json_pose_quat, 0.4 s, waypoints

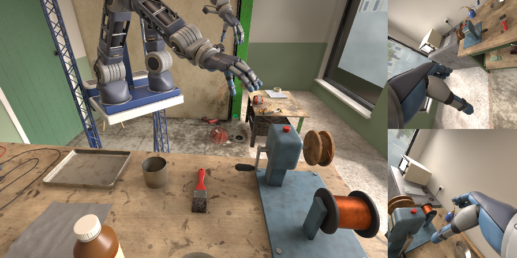R 902 -5 317, 52 26 -82, 86 -18 48, 81, tips 13 -10 103, 18 89 104, 3 90 105, -11 90 102. L 528 339 370, 0 0 -100, -100 0 0, 81, tips 13 10 103, 18 -89 104, 3 -89 105, -11 -90 102. Camera 1207 -401 484, -68 52 -51, 62 79 -1
{"right": {"position": [0.902, -0.005, 0.317], "rotation": [0.081, 0.711, 0.635, 0.292], "gripper": 0.081, "thumb": [0.013, -0.010, 0.103], "index": [0.018, 0.089, 0.104], "middle": [0.003, 0.090, 0.105], "ring": [-0.011, 0.090, 0.102]}, "left": {"position": [0.528, 0.339, 0.370], "rotation": [0.000, 0.707, -0.707, -0.001], "gripper": 0.081, "thumb": [0.013, 0.010, 0.103], "index": [0.018, -0.089, 0.104], "middle": [0.003, -0.089, 0.105], "ring": [-0.011, -0.090, 0.102]}}

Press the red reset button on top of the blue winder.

{"right": {"position": [0.961, 0.025, 0.307], "rotation": [0.093, 0.707, 0.616, 0.334]}, "left": {"position": [0.527, 0.339, 0.370]}}
